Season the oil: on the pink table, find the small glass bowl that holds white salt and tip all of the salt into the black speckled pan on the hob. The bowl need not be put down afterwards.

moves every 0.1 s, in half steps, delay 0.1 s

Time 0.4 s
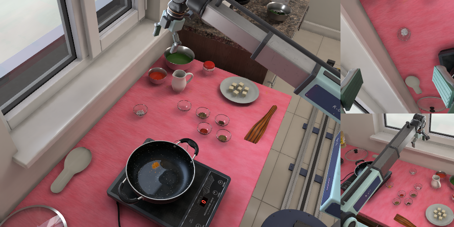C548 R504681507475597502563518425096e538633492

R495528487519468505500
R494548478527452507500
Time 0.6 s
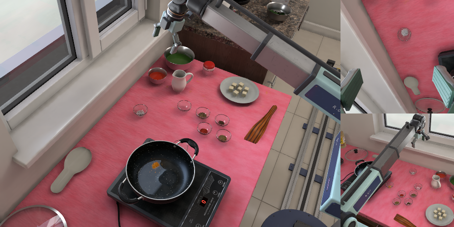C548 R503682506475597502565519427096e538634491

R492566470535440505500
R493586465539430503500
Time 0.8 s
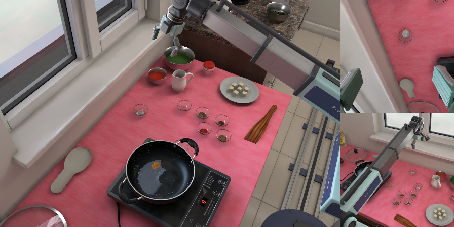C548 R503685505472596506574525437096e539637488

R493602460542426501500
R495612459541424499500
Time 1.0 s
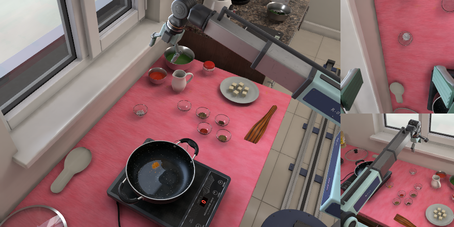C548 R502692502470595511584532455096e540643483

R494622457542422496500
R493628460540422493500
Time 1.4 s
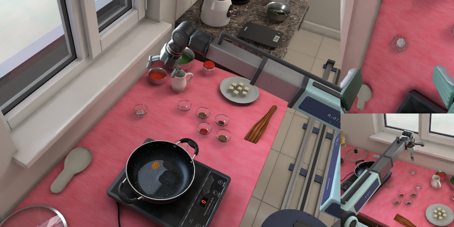C548 R501711496465592519594535503096e542662473

R491632468538422485500
R488628475535422484500
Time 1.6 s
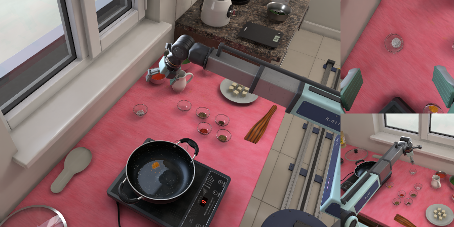C548 R500722493464591521592530527096e542671469

R484622481535422484500
R482606489532428484500
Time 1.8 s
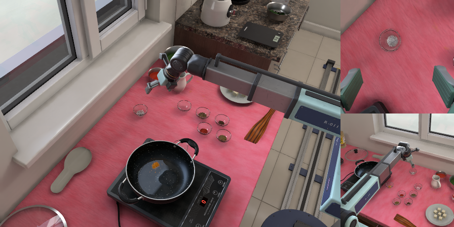C548 R499730491464591522587524544096e542681467

R482588497529434486500
R484564500521448488500
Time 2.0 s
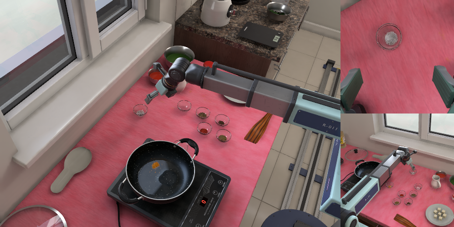C548 R498742489463590523573513567096e541689465

R488544503516462491500
R492524502509478495500
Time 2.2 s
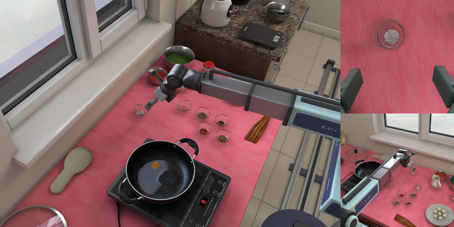C548 R496747489463590523563506577096e540695465

R497512502505488497500
hold
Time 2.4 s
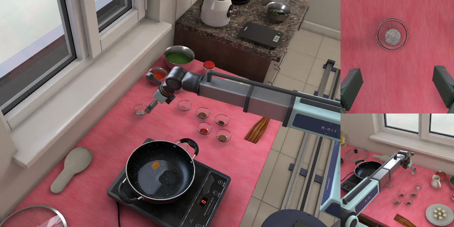C548 R495750490463590523555501583096e539697466

hold
hold
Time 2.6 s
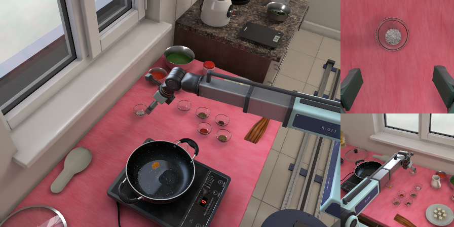C548 R495751490463590523552500585096e539698466

R498502501
R487510505
R474520511
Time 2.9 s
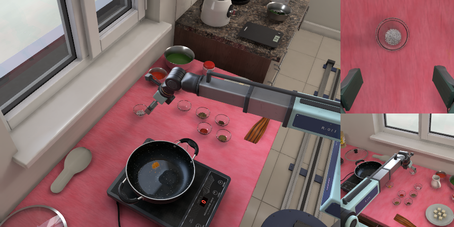C548 R495751490463590523552500585096e539698466

R457536518
R444548523
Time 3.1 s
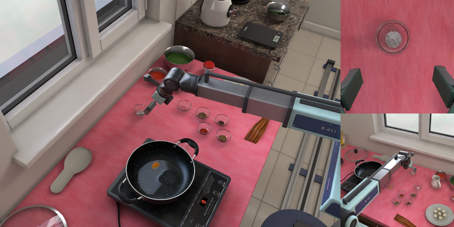C548 R493753491463590523552500585096e537699467

R441556525
R442560524
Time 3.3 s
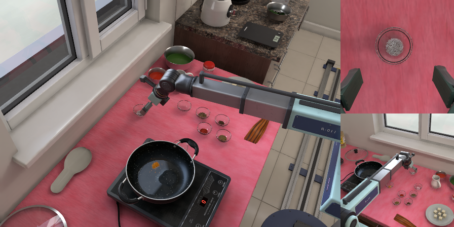C548 R488757493463590523552500585096e533702468

R452556521500502500500
R462548518
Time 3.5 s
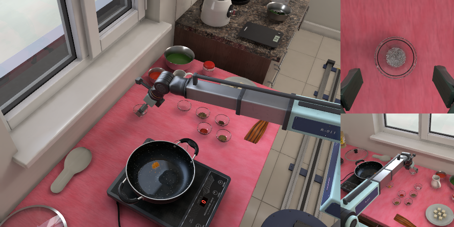C548 R484762495463590523552500585096e528706471

R475538512
R483528507
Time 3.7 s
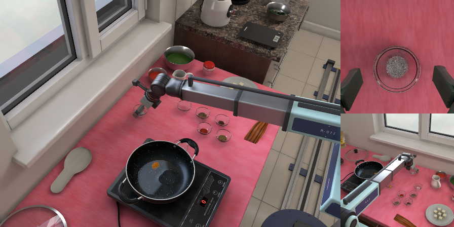C548 R481765496463590523553500585096e525710472

R491516505
hold
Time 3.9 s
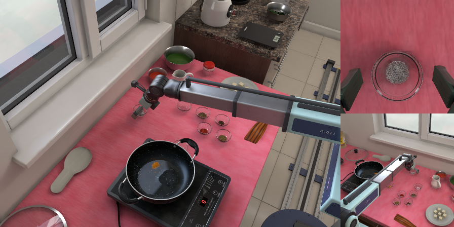C548 R479768497463590523553500585096e523712473

hold
hold
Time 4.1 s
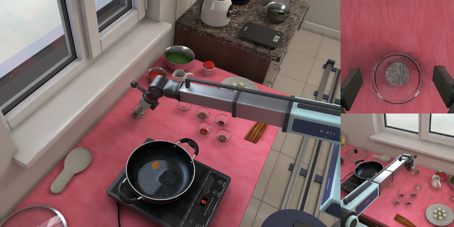C548 R479769497463590523553500585096e522713473

R500500500500500500460
R500500500500500500460
R500500500500500500460
hold
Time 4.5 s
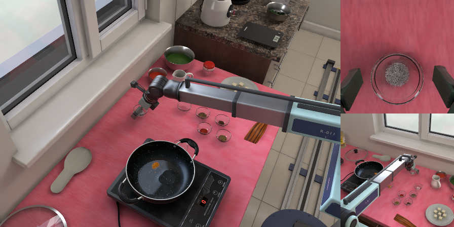C548 R479769497463590523553500585095e522713473

R500500500500500500460
R500502500500500500490
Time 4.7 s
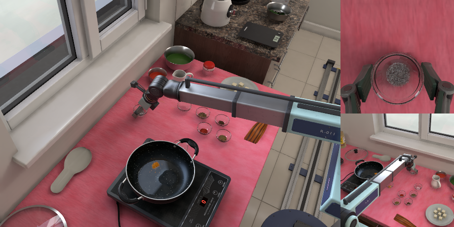C548 R479769497463590523553500585066e522713473

R500500500500500500490
R499490498500500500490
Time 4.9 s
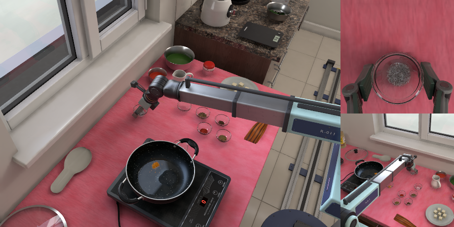C548 R479769497463590523553500585065e522713473

R500474496
R503448485
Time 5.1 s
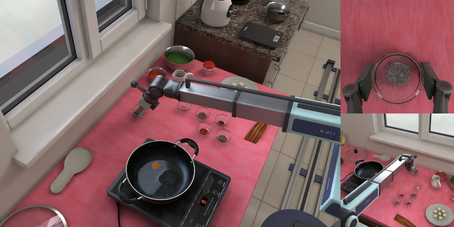C548 R479769497463590523553500585065e523713473

R507424473
R513408455
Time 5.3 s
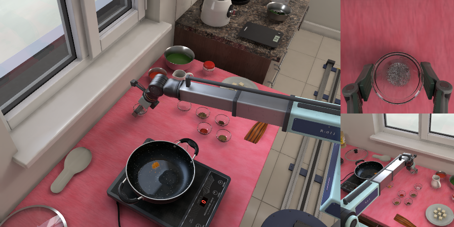C548 R479765497463590523553500585065e523710473

R516406444
R516418444
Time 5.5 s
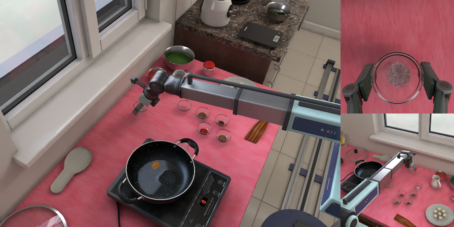C548 R480758494463590523553500585065e524704470

R512438454
R508464470
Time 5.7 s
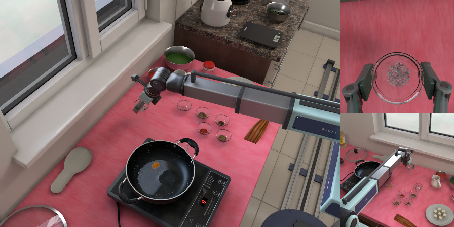C548 R481753490463590523553500585065e525697465

hold
hold
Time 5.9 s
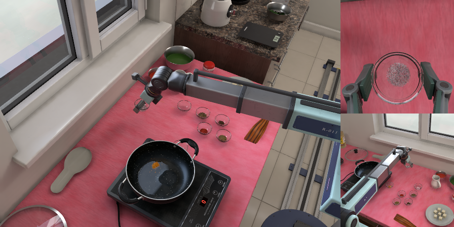C548 R482747485463590523553500585065e526694462

hold
hold
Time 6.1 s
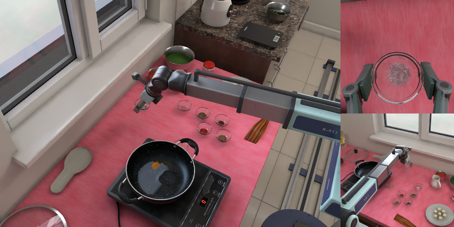C548 R482746485463590523553500585065e526693462

R503486489500498500500
R507470477
R516446451
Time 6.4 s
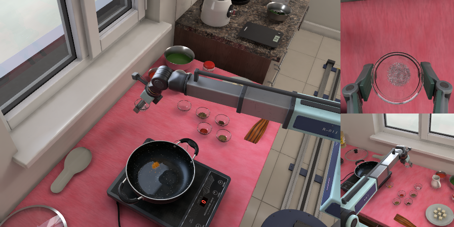C548 R482746485463590523553500585065e526693462

R524430426
R532424396498504501500
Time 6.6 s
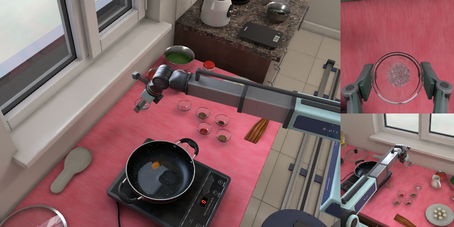C548 R483742482463590523552500585065e527690459

R539426376498510501500
R542438362500516500500
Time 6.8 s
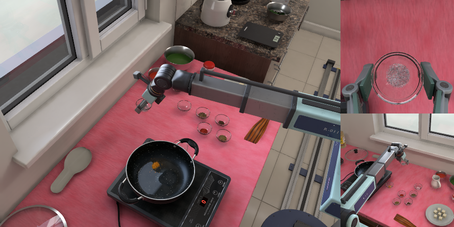C548 R485736475463590523553500585065e530685453

R543448355499520498500
R543460348499524498500
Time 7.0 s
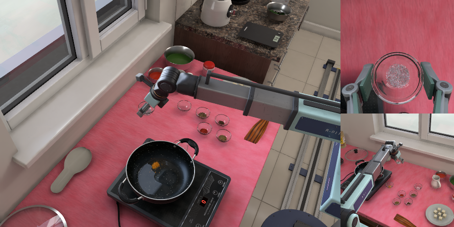C548 R488731464463590524556500583065e533680443

R544470345499528498500
R545480342495532496500
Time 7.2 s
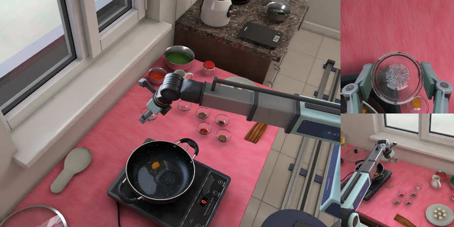C548 R491727451465590526561500579065e536676431

R543488343492534491500
R541494344484538484500
